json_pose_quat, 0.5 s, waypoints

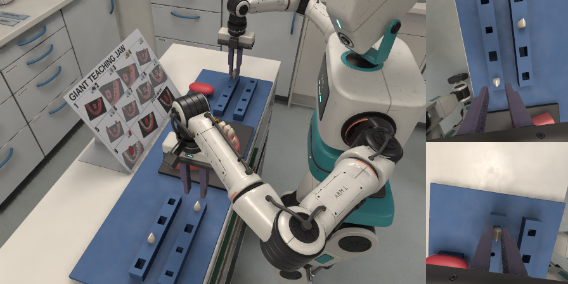R 425 -337 75, 0 0 -100, -99 13 0, 16. L 434 297 127, 0 0 -100, 99 -13 0, 32. Base. Camera 298 786 799, 13 -70 -70, -98 -19 0
{"right": {"position": [0.425, -0.337, 0.075], "rotation": [0.001, 0.660, -0.752, 0.001], "gripper": 0.016}, "left": {"position": [0.434, 0.297, 0.127], "rotation": [0.001, -0.751, -0.661, 0.000], "gripper": 0.032}, "base": [0.000, 0.000, 0.000]}

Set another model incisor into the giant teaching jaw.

{"right": {"position": [0.416, -0.269, 0.142], "rotation": [0.002, 0.695, -0.719, 0.000], "gripper": 0.000}}
